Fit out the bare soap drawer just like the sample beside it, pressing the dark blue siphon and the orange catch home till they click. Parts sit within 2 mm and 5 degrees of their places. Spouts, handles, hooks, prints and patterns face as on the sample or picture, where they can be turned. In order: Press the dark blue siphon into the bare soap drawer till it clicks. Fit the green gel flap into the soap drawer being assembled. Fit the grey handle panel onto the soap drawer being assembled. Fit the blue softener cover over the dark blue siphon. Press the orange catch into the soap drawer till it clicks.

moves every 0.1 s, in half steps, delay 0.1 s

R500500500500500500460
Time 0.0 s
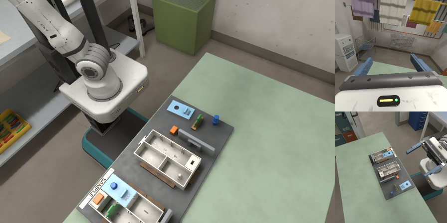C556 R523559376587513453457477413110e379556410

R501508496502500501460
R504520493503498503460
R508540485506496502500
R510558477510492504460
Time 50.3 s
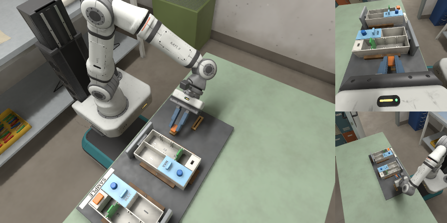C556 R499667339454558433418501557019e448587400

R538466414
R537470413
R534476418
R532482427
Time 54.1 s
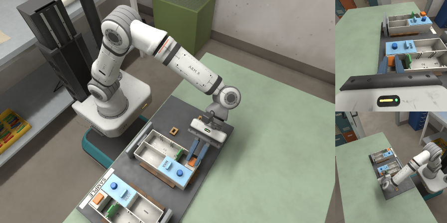C556 R512666308453556432418501557019e464596386

R500492500
hold
hold
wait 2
R499502502
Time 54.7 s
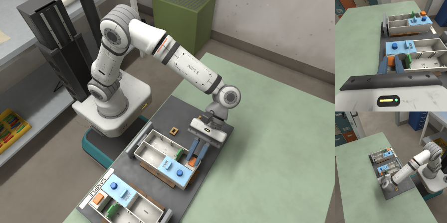C556 R512665308454558432418501557019e463595386

R499508502
hold
R500504500
hold
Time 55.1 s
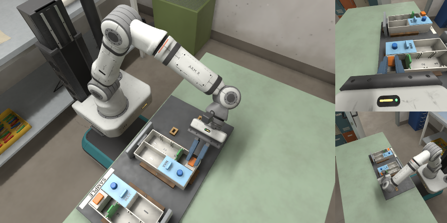C556 R512666308454557432418501557019e463595386

hold
R498502499501500498521
hold
hold
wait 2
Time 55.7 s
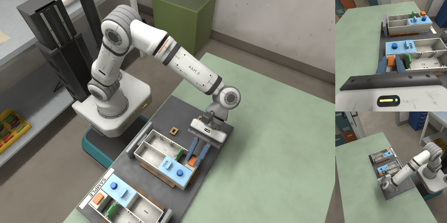C556 R512666308454557432418501557028e464595386

hold
R502494504
R506484508
R512468516
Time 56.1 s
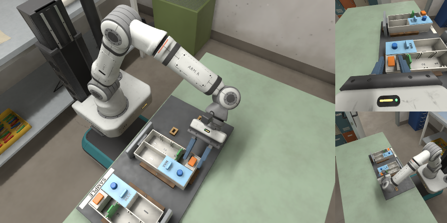C556 R512666308454557432418501557040e463595386

R517452526
R522438533
R525430538
R525434535
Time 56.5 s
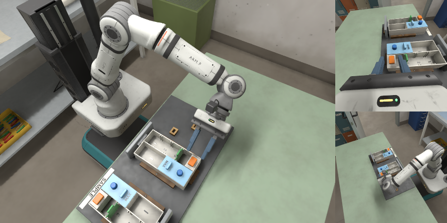C556 R516656313454557432418501557040e462594389

R521444531
R516458522
R511472515
R506484508
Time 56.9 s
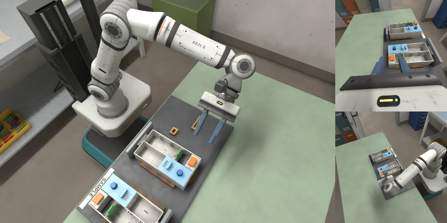C556 R520645319454557432418501557040e462593392

R502494504
hold
hold
hold
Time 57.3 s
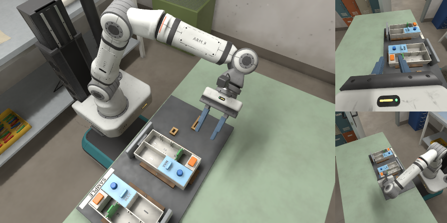C556 R521643321454557432418501557040e462594392

hold
hold
hold
hold
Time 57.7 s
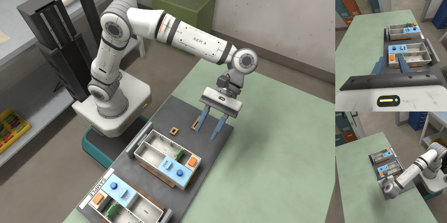C556 R521643321454557432418501557040e462594392

hold
hold
hold
hold
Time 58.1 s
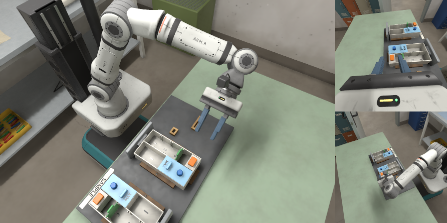C556 R521643321454557432418501557040e462594392

done
